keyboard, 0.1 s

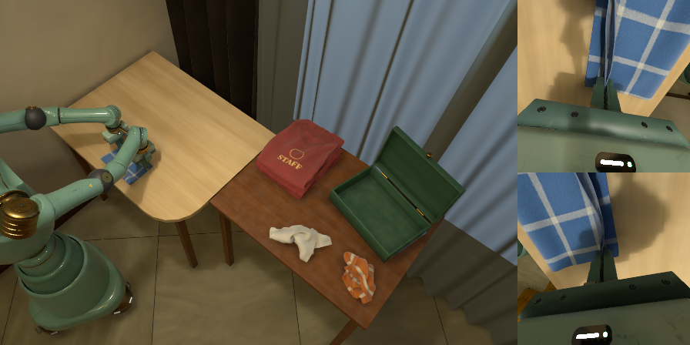R -489 1588 1046, -4 100 -4, 66 6 75, 3. L -622 1588 1154, -3 100 -5, -66 -6 -75, 3. Base. Camera 1615, 1 84 54, 100 -2 0

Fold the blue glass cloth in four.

R> d1 f1 w1 z15 L> d1 f1 w2 z15
